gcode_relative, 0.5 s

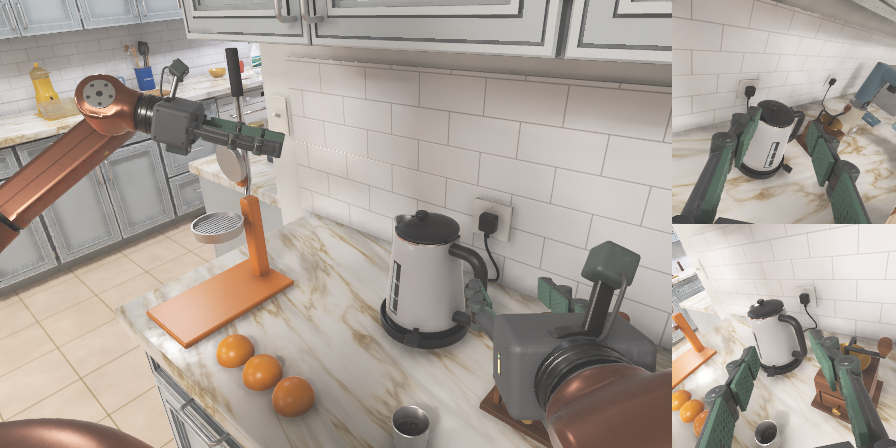R 541 -70 1241, 75 59 -30, 63 -78 3, 60. L 598 390 1310, 68 -66 -31, -68 -73 7, 55. Camera 138 -228 1545, 62 64 -46, 69 -72 -7

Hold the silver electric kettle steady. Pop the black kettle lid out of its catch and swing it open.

T1 G91 G1 X80.8 Y59.9 Z-68.4 A-4.6 B7.8 C-6.8 S60.0
T2 G91 G1 X70.9 Y-62.2 Z-45.3 A7.6 B5.5 C-0.8 S55.3
